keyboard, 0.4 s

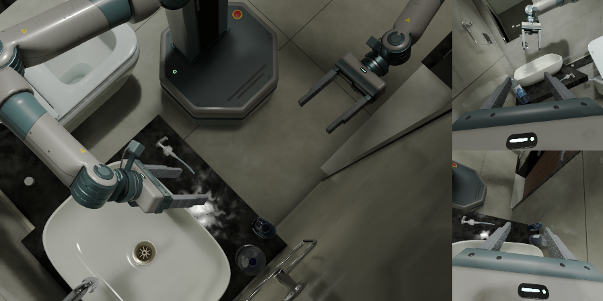R -76 1067 112, 63 77 8, 61 -44 -65, 92. L 236 1096 293, -76 11 -64, -59 28 75, 90. Camera 2257, 1 98 18, 100 -1 0

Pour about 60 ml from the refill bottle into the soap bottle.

R> d23 f28 s28 i9 e20 l7 L> a11 f92 s38 k1 q7 j10
